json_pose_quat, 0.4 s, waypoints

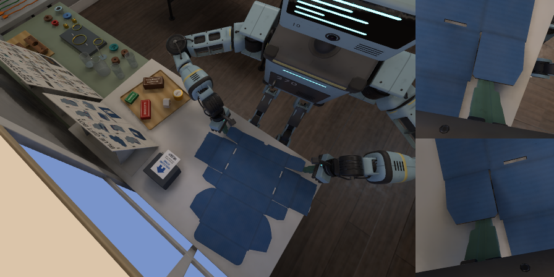R 386 -201 32, -2 36 -93, 100 2 -1, 0. L 380 205 34, 1 -37 -93, -100 -1 -1, 0. Base. Camera 789 -59 915, -34 -21 -92, -50 87 -1
{"right": {"position": [0.386, -0.201, 0.032], "rotation": [0.133, -0.687, -0.703, -0.124], "gripper": 0.000}, "left": {"position": [0.380, 0.205, 0.034], "rotation": [0.128, 0.699, -0.691, 0.135], "gripper": 0.000}, "base": [0.000, 0.000, 0.000]}

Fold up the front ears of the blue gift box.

{"right": {"position": [0.386, -0.188, 0.046], "rotation": [0.125, -0.689, -0.705, -0.116]}, "left": {"position": [0.379, 0.193, 0.048], "rotation": [0.119, 0.699, -0.693, 0.131]}}
